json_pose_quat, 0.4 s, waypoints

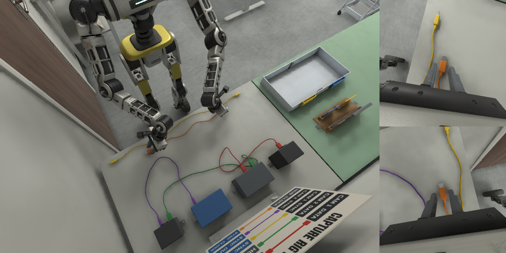R 503 -268 27, -1 -50 -87, -100 1 0, 29. L 509 161 29, 0 50 -87, 100 -1 -1, 29. Base. Camera 853 -230 926, -36 19 -91, 52 85 -3
{"right": {"position": [0.503, -0.268, 0.027], "rotation": [0.184, 0.678, -0.688, 0.181], "gripper": 0.029}, "left": {"position": [0.509, 0.161, 0.029], "rotation": [0.185, -0.685, -0.681, -0.182], "gripper": 0.029}, "base": [0.000, 0.000, 0.000]}

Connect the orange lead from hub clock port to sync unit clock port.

{"right": {"position": [0.503, -0.273, 0.018], "rotation": [0.182, 0.680, -0.686, 0.182]}, "left": {"position": [0.509, 0.167, 0.019], "rotation": [0.181, -0.688, -0.678, -0.186]}, "base": [0.001, 0.000, 0.000]}
